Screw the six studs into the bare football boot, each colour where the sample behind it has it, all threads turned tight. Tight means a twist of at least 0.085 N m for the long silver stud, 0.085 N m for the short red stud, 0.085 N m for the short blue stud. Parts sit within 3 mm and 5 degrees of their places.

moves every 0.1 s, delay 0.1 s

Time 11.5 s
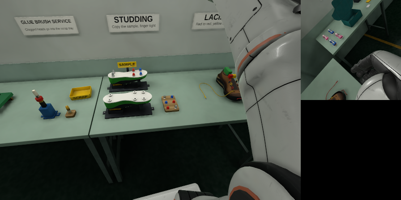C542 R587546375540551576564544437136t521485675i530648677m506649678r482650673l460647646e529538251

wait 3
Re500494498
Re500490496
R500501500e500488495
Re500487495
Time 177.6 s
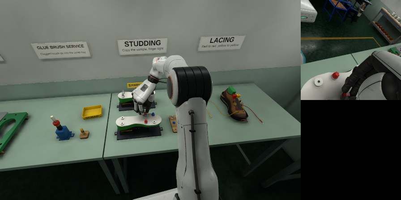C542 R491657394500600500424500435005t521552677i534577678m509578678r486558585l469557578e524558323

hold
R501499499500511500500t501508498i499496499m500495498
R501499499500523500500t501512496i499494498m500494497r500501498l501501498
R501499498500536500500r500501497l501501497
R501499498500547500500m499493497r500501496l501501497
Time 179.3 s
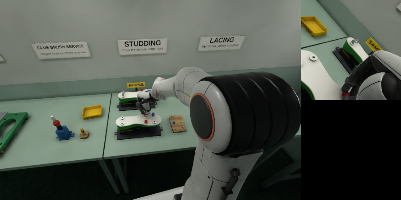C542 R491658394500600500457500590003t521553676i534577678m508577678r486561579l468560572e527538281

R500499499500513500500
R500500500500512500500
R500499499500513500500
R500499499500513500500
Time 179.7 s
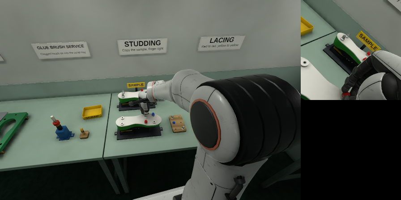C542 R491658394500600500475500597003t521553676i534577678m508577678r486561579l468560572e527538279

R500500499500513500500
R500500500499515500500
R500500499499517500500
R500500499500518499500i498493497
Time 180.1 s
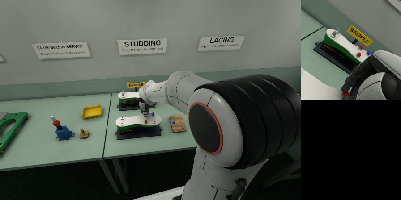C542 R491658394500600500496500600003t521553676i534577678m508577678r486561579l468560572e526538279

R500500499500523499500
R500500500500531500500
R500500500500537500500
R500500500499542500500
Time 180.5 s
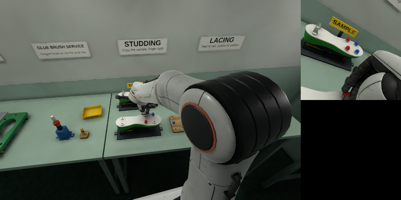C542 R491657394500600501535500594003t521553676i534577678m508577678r486561579l468560572e522539283

R500500500499547500500
R500500500499550500500
R500499500499552500500
R500500500499552500500
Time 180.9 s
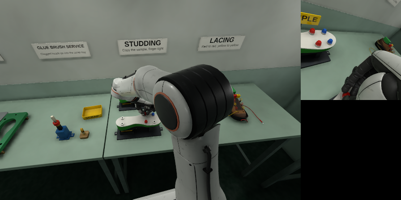C542 R491657394500600501588500548003t521552676i534576678m508577678r486561579l468560572e511545298

R500500500498553500500
R501500500498554500500
R501500500499553501500
R501500500499554501500
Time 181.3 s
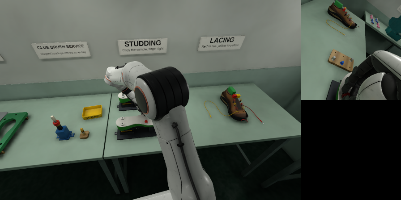C542 R491657394501600501596499470003t521552676i534576678m508577678r486561579l468560572e503558316

R501500499499553502500
R502500500500554502500i499495499
R502500500500554502500
R502500500500553502500
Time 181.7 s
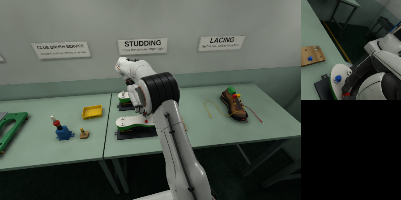C542 R491657394501600501545500411003t521552676i534576678m508577678r486561579l468560572e507567329

R502500499500551502500m500494497
R502499499500543502500t501505499i499498499m500497499
R502499499500532502500t500501500i500501500m500501500
R502500499500519502500t500499500
